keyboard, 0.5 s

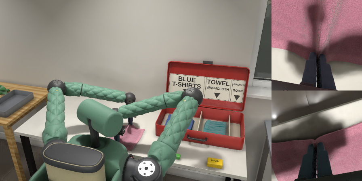R -154 1104 1467, 0 100 1, -93 0 37, 4. L -68 1104 1680, 0 100 0, -93 0 38, 4. Base. Camera 1146, -1 44 90, 100 3 0

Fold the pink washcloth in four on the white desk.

R> a13 r47 w5 x4 L> a15 r47 w6 x4
